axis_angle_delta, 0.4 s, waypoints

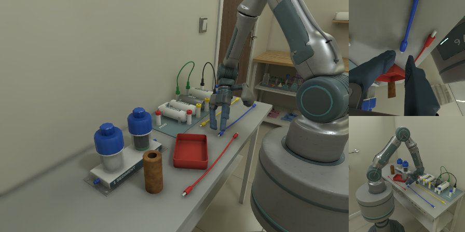R 347 78 44, -44 45 -78, -89 -31 33, 28. Base. Camera -206 664 508, 75 -48 -46, -54 -84 0

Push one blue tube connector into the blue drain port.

position: -0.2 -0.1 2.9; rotation: 0.41 0.91 -0.02 0.1
base: 0.0 0.0 0.0
